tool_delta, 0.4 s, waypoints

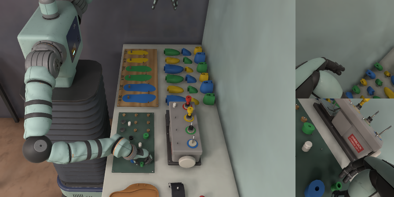R -25 999 623, -1 100 0, 97 1 25, 25, tips 13 20 104, 20 58 105, 6 58 105. L 75 526 1138, 0 100 0, -100 0 1, 81, tips 13 10 103, 18 -89 104, 3 -90 105. Base. Camera 1873, 0 70 72, 100 0 0

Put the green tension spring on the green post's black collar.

R500500510500500500487t500505500i500494500m500492500 L500499500500500500500 B500500500
